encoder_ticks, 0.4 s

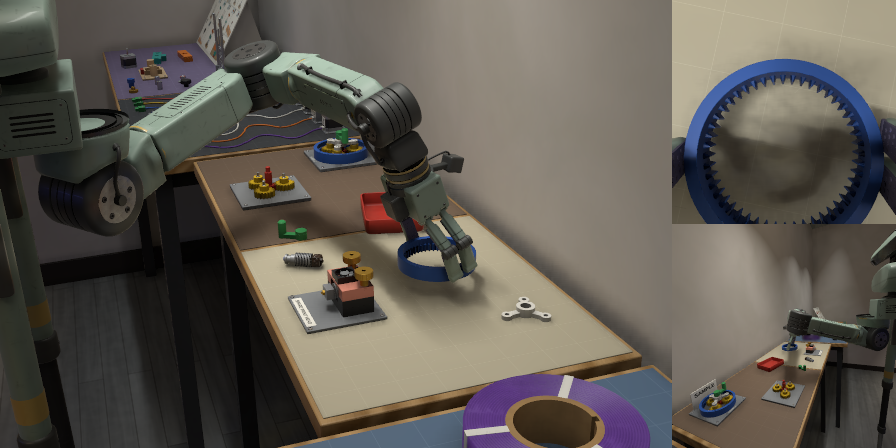R joints -39 105 82 116 -87 -90 90, 704 -139 41, 33 7 -94, 21 -98 0, 115. Torso joints 607. Base. Camera 248 -1211 592, 25 89 -39, 96 -29 -4
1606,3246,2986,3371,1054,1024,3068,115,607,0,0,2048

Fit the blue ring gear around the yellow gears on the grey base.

1600,3249,2977,3372,1048,1020,3071,109,607,0,0,2048
